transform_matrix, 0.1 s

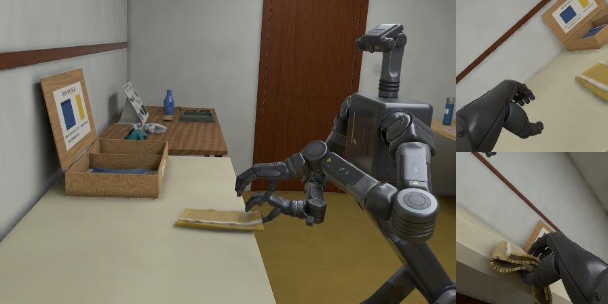R 407 -39 853, 82 -9 -56, 56 -6 83, 38, tips 15 19 125, 21 73 125, 4 73 125, -12 73 122, -27 78 110. L 452 218 1012, 41 -7 -91, -89 16 -42, 50, tips 15 -14 125, 21 -79 125, 4 -79 125, -12 -80 121, -27 -82 109. Base. Camera 622 1458 1447, -8 -97 -24, -100 7 5
right matrix: 0.105 0.557 0.824 0.407 0.994 -0.057 -0.088 -0.039 -0.003 0.828 -0.560 0.853; gripper: 0.038; thumb: 0.015 0.019 0.125; index: 0.021 0.073 0.125; middle: 0.004 0.073 0.125; ring: -0.012 0.073 0.122; little: -0.027 0.078 0.110
left matrix: -0.172 -0.894 0.415 0.452 -0.985 0.156 -0.073 0.218 0.001 -0.421 -0.907 1.012; gripper: 0.050; thumb: 0.015 -0.014 0.125; index: 0.021 -0.079 0.125; middle: 0.004 -0.079 0.125; ring: -0.012 -0.080 0.121; little: -0.027 -0.082 0.109
base: 0.000 0.000 0.000

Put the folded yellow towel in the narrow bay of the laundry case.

right matrix: 0.105 0.557 0.824 0.407 0.994 -0.057 -0.088 -0.039 -0.002 0.829 -0.560 0.854; gripper: 0.030; thumb: 0.015 0.024 0.125; index: 0.021 0.068 0.125; middle: 0.004 0.068 0.125; ring: -0.012 0.067 0.122; little: -0.027 0.075 0.110
left thumb: 0.015 -0.014 0.124; middle: 0.004 -0.080 0.125
